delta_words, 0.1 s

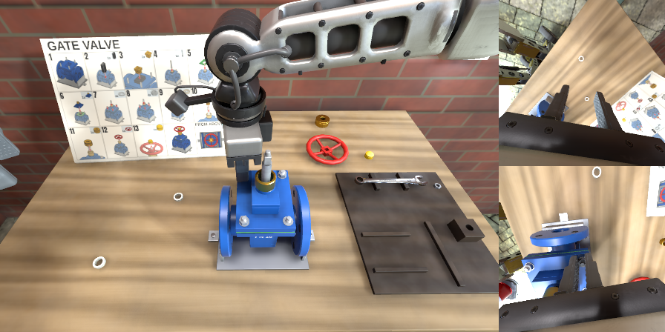R -14 319 270, 0 100 0, -13 0 99, 12. L -284 202 183, 0 100 0, -50 0 87, 43. Base. Head 0 49. Camera 476, 0 75 66, 100 0 0

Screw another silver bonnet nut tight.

R away 1 cw 6 close 5 L right 0
